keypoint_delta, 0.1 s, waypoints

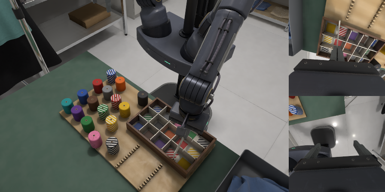R -213 519 1030, 0 100 0, -66 0 75, 110. L 128 653 391, 0 100 0, -86 0 51, 1. Base. Camera 780, -1 76 65, 100 1 0

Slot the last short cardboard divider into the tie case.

R500500501499501499499500499 L518517500507499501495499500 B500500500
